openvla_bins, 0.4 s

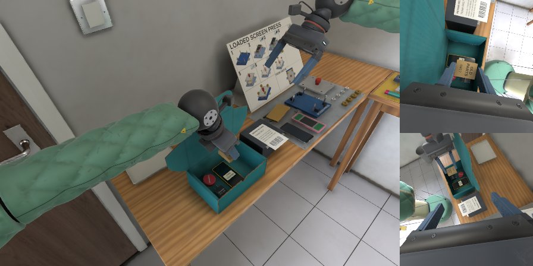R 240 -180 642, -51 79 35, -43 -59 68, 110. L 81 48 637, 41 47 78, 60 51 -62, 48. Base. Camera 639, -9 -73 -68

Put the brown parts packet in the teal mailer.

128 128 128 128 128 128 255 165 126 169 128 123 123 108 128 128 128
